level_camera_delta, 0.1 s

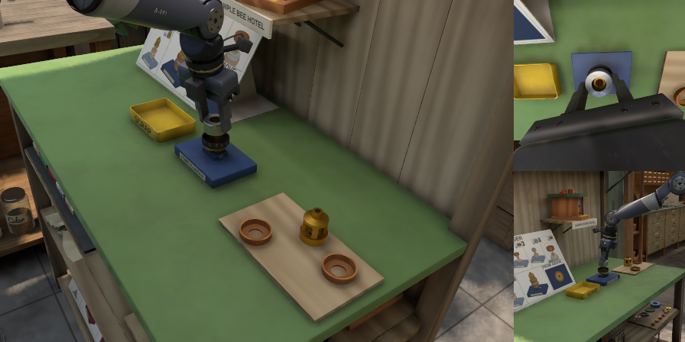R -50 471 830, 13 98 17, 79 0 -62, 47. Base. Camera 1436, 4 58 82, 100 -7 0

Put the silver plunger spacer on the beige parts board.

R500479500500500500494 B500500500
